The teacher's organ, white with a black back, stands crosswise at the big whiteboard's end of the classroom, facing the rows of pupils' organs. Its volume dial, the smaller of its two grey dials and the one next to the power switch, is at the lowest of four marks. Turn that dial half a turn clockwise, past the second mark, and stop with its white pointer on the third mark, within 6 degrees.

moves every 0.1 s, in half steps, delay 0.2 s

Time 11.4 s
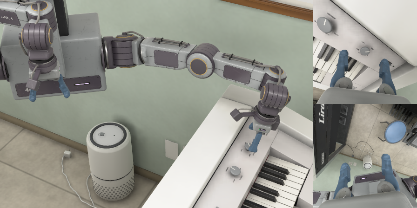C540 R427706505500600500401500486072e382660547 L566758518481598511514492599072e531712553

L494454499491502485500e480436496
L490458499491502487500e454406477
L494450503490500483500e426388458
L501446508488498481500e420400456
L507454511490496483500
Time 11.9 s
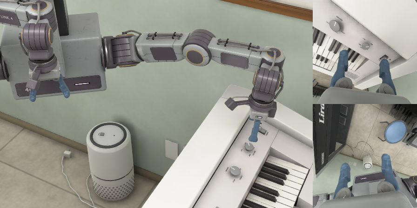C540 R427706505500600500401500486072e382660547 L565747517493600504515497599072e525695550

hold
hold
hold
hold
hold
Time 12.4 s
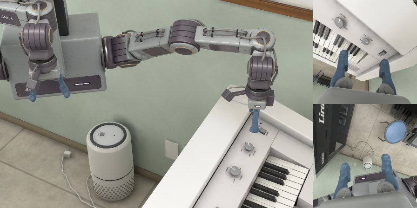C540 R427706506500600500401500486072e382660547 L565741518500600500514500599072e517687546

hold
hold
hold
hold
hold
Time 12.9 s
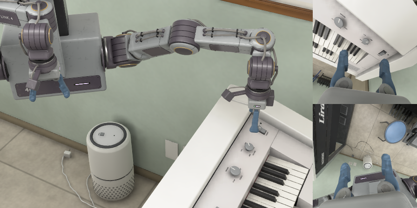C540 R427706506500600500401500486072e382660547 L565741518500600500514500599072e517687546

hold
hold
hold
hold
hold
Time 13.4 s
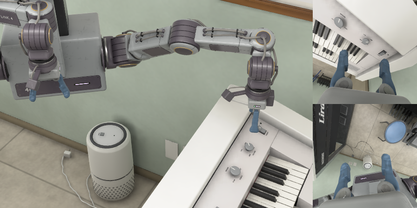C540 R427706506500600500401500486072e382660547 L565741518500600500514500599072e517687546

done
